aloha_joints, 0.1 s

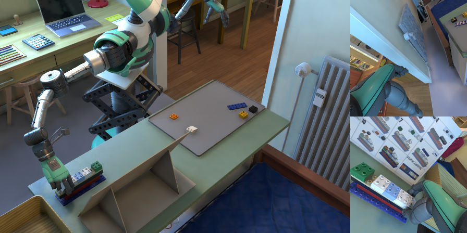R joints 118 126 -97 66 103 -61 -41, 181 -800 52, 2 -2 -100, 91 -40 2, 25, tips 14 28 124, 23 67 125, 8 67 125, -10 43 56, -22 42 51. L joints 6 55 55 129 74 -110 9, 362 438 210, 0 0 -100, -100 0 0, 96, tips 15 12 123, 21 -106 124, 4 -106 125, -13 -107 122, -28 -104 102. Torso joints 173. Base. Camera 876 -1443 1115, -29 71 -64, 92 38 1
[0.106, 0.959, 0.968, 2.258, 1.293, -1.921, 0.164, 1.00, 0.015, 0.012, 0.123, 0.021, -0.106, 0.124, 0.004, -0.106, 0.125, -0.013, -0.107, 0.122, -0.028, -0.104, 0.102, 2.068, 2.195, -1.700, 1.159, 1.798, -1.060, -0.719, 0.26, 0.014, 0.028, 0.124, 0.023, 0.067, 0.125, 0.008, 0.067, 0.125, -0.010, 0.043, 0.056, -0.022, 0.042, 0.051, 0.173, 0.000, 0.000, 0.000]

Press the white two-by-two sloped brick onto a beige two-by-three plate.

[0.109, 0.963, 0.966, 2.261, 1.295, -1.922, 0.170, 1.00, 0.015, 0.012, 0.123, 0.021, -0.106, 0.124, 0.004, -0.106, 0.125, -0.013, -0.107, 0.122, -0.028, -0.104, 0.102, 2.068, 2.188, -1.706, 1.145, 1.799, -1.068, -0.726, 0.11, 0.020, 0.069, 0.104, 0.021, 0.046, 0.117, 0.006, 0.046, 0.115, -0.010, 0.042, 0.056, -0.021, 0.042, 0.051, 0.173, 0.000, 0.000, 0.000]
